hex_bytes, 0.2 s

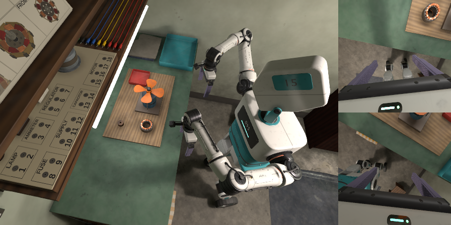R 271 994 834, -1 100 0, -17 0 99, 128. L 147 1021 469, -1 100 0, -17 0 99, 128. Base. Camera 2103, 5 84 54, 100 -6 0

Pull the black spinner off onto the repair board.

800800800800800800000800800800800800800000A4D7F37B2
